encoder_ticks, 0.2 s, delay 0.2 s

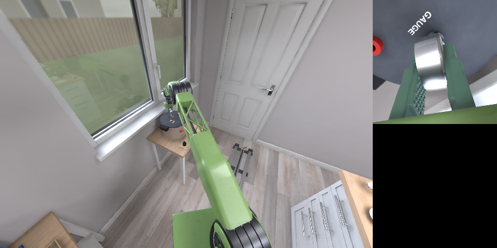R joints -11 69 51 0 60 168, 1124 202 264, 0 0 -100, -38 92 0, 21. Torso joints 838. Base. Head -8 41. Camera 24 183 1048, 75 -10 -66, -14 -99 0
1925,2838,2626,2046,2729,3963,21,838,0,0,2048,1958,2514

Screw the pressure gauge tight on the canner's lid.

1926,2837,2628,2051,2727,3948,34,838,0,0,2048,1960,2515
